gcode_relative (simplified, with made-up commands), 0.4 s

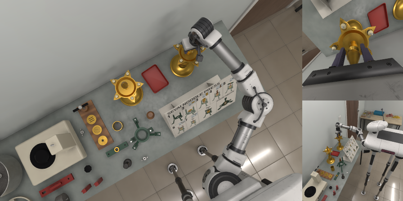R 798 -223 1072, 0 0 -100, 19 98 0, 46. Base. Camera 590 113 2056, 9 -5 -99, -50 -87 0

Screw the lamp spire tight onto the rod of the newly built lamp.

G91 G1 X3.0 Y1.3 Z-0.3 A0.0 B0.0 C0.0 S25.1
